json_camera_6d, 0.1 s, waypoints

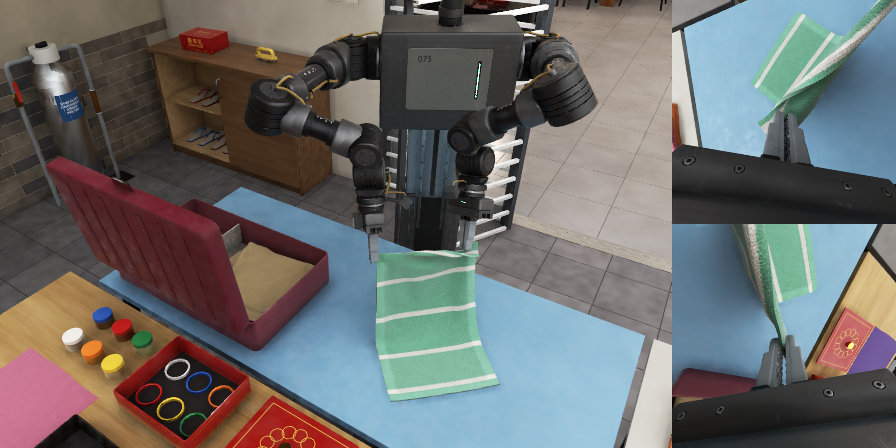R 94 80 1320, 7 97 24, 10 24 -97, 6. L 322 51 1332, -7 99 15, -51 -16 84, 3. Base. Camera 1104, -3 -81 -58
{"right": {"position": [0.094, 0.080, 1.320], "rotation": [0.993, -0.094, 0.076, 0.097, 0.236, -0.967], "gripper": 0.006}, "left": {"position": [0.322, 0.051, 1.332], "rotation": [-0.857, 0.013, -0.514, -0.509, -0.164, 0.845], "gripper": 0.003}, "base": [0.000, 0.000, 0.000]}

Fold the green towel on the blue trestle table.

{"right": {"position": [0.096, 0.087, 1.363], "rotation": [0.992, -0.095, 0.079, 0.099, 0.229, -0.968], "gripper": 0.007}, "left": {"position": [0.325, 0.058, 1.375], "rotation": [-0.859, 0.013, -0.512, -0.507, -0.157, 0.847], "gripper": 0.003}, "base": [0.000, 0.000, 0.000]}
